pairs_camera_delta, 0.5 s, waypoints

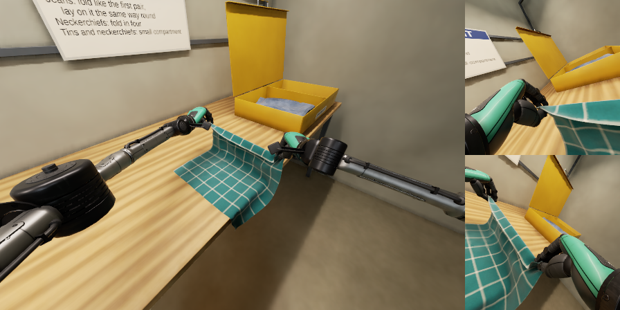R 161 1 563, -13 47 87, 9 -87 48, 0, tips 14 44 124, 25 49 125, 4 51 127, -13 47 122, -28 49 110. L -100 -138 751, 32 25 91, -11 97 -23, 0, tips 15 -44 122, 21 -57 125, 4 -57 124, -13 -53 122, -28 -54 109. Base. Head 0 28. Camera 1292, 0 -80 -59

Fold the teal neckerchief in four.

R: position x=-9 y=+9 z=-6 rotation rx=+0.0 ry=+0.1 rz=+0.0 thumb thumb_x=+3 thumb_y=+20 thumb_z=-9 index index_x=-6 index_y=-13 index_z=-6 middle middle_x=+1 middle_y=-10 middle_z=-5 little little_x=+0 little_y=+0 little_z=+0 | L: position x=-7 y=+11 z=-6 rotation rx=-0.4 ry=+0.5 rz=+0.4 grip=+1 thumb thumb_x=+2 thumb_y=-9 thumb_z=-4 index index_x=-1 index_y=+9 index_z=-3 middle middle_x=+0 middle_y=+2 middle_z=-1 | base forward=+0 left=+0 turn_left=+0.0
